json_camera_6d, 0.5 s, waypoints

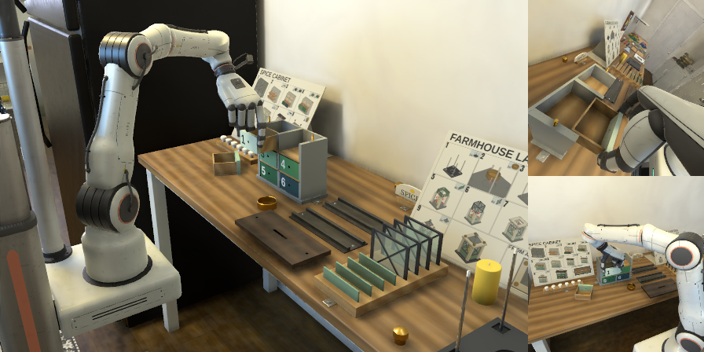R -45 -122 1612, 5 91 41, 55 32 -77, 63, tips 23 9 177, 22 124 178, 9 64 89, -15 61 80, -31 59 72. Base. Camera 694, -2 -92 -39
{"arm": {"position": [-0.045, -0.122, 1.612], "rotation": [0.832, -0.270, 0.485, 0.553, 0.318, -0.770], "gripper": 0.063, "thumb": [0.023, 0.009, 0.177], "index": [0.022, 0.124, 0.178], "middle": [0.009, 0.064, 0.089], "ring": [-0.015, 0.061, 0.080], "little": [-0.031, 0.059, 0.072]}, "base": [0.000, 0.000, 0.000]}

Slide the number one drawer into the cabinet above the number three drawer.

{"arm": {"position": [-0.013, -0.129, 1.631], "rotation": [0.831, -0.278, 0.482, 0.553, 0.319, -0.770], "gripper": 0.048, "thumb": [0.023, 0.039, 0.175], "index": [0.023, 0.095, 0.176], "middle": [0.009, 0.063, 0.089], "ring": [-0.015, 0.060, 0.080], "little": [-0.030, 0.059, 0.073]}, "base": [0.000, 0.000, 0.000]}
